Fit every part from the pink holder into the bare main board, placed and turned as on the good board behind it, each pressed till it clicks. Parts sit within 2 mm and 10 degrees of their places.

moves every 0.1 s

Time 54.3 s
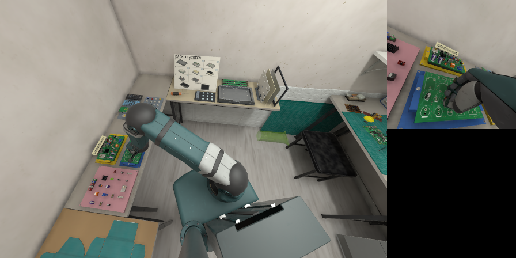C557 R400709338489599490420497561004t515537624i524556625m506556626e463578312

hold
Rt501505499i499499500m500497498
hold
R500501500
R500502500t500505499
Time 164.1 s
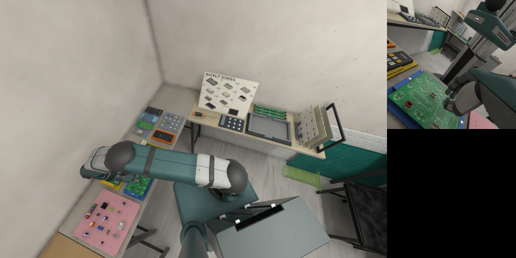C557 R415699296507599513596497471009t516536622i523560625m506561624e451591286

Rt499493502i501504501m500504502 B500500558
B500500547
B500500530
Rt500497501i500502500m500501500 B501500513
R500500502 B506500509
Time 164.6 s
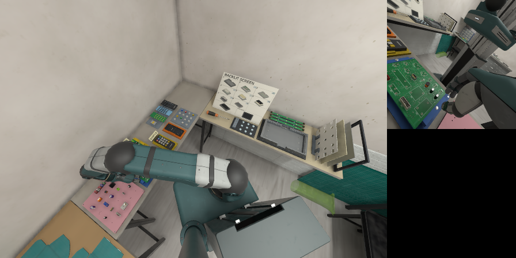C557 R415699295507599513596497472019t515530624i524564625m506564626e451591286

B516500518
B528501530
B538501540
R500500501 B547502550
R500500500 B555503560
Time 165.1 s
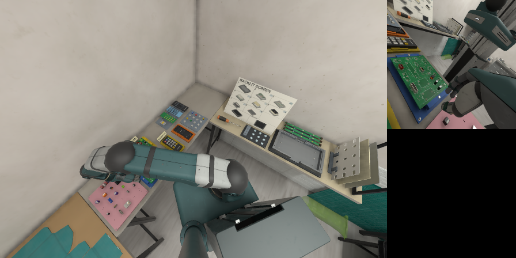C557 R415699296507599513596497471020t515529624i524564625m506564625e450591286

B561503568
B565504573
B568504577
B568505578
B567505577
